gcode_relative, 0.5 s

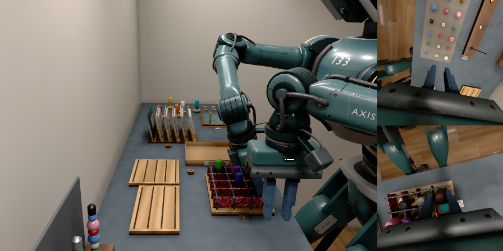R 299 109 63, -36 -1 -93, -2 100 0, 32. L 331 363 152, 1 0 -100, 100 1 1, 20. Base. Camera 495 853 466, -2 -95 -32, -100 2 2

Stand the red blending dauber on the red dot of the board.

T1 G91 G1 X-0.3 Y-0.6 Z42.0
